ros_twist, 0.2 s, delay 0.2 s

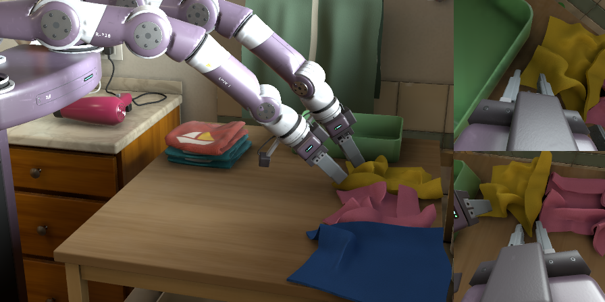R 704 97 854, 63 29 -72, 43 -90 0, 28. L 727 244 838, 49 21 -85, 40 -91 1, 37. Base. Camera 850 -1221 1383, -26 90 -34, 96 28 -1

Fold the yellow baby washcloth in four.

right_twist: {linear: {x: 0.012, y: 0.001, z: -0.014}, angular: {x: -0.01, y: 0.02, z: -0.02}}
right_gripper: {position: 0.028}
left_twist: {linear: {x: 0.007, y: 0.000, z: -0.019}, angular: {x: 0.00, y: 0.00, z: 0.00}}
left_gripper: {position: 0.034}
cmd_vel: {linear: {x: 0.000, y: 0.000}, angular: {z: 0.00}}
